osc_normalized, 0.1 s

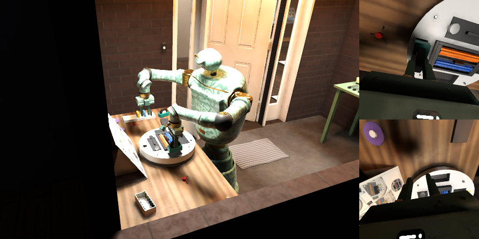R 444 -250 181, 1 1 -100, -98 19 -1, 34. L 452 97 140, -1 1 -100, -25 -97 0, 18. Base. Camera 1227 1141 1022, -53 -69 -49, -80 60 3

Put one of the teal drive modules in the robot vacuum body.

[0.000, 0.000, 0.000, 0.000, 0.000, 0.000, 0.37, 0.000, 0.000, -0.021, 0.000, 0.000, 0.000, 0.99, 0.000, 0.000, 0.000]
